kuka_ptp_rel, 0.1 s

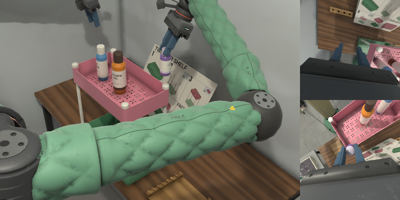R joints 84 19 -75 88 111 -102 -86, 738 88 1232, -43 16 -89, 35 94 0, 25. L joints 74 76 -68 109 82 -86 29, 731 525 1173, 22 -1 -98, -5 -100 0, 40. Torso joints 808. Base. Camera -27 -769 1879, 51 62 -60, 78 -63 0

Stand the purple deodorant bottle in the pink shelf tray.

R: PTP_REL {A1 -0.30, A2 0.15, A3 -0.11, A4 2.82, A5 0.17, A6 1.17, A7 2.37}
R: GRIP(0.0)
L: PTP_REL {A1 -0.08, A2 0.00, A3 -0.05, A4 -0.01, A5 -0.05, A6 0.10, A7 0.00}
SET_torso({t1 1.1})
